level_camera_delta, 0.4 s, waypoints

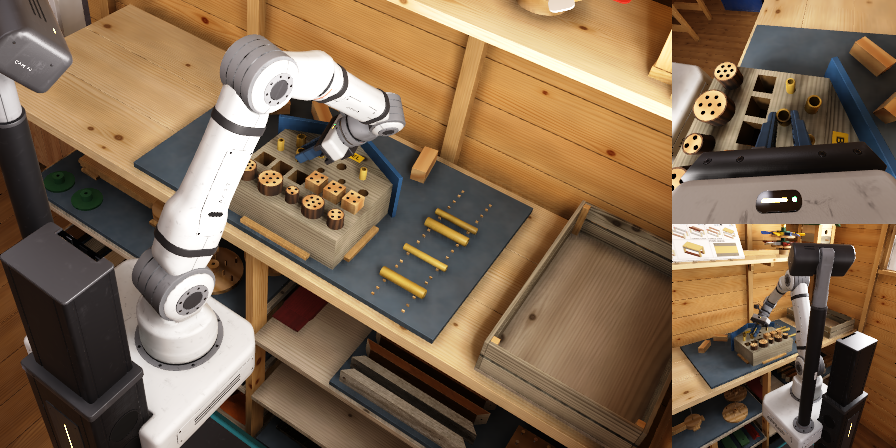R 23 1047 1231, -67 70 24, 34 0 94, 19. Base. Camera 2049, 6 71 70, 100 -9 0

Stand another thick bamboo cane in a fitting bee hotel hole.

R500500500500500500515 B500500500
